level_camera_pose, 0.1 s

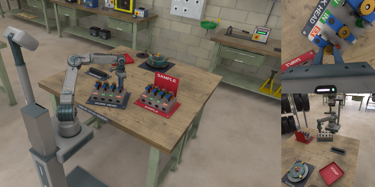R -112 919 1529, 0 100 -1, -56 0 83, 28. Base. Camera 2050, 3 55 83, 100 -6 0
R472730632500600499444500583028 B500500500

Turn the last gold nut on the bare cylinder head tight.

R472730632499600500444500583026
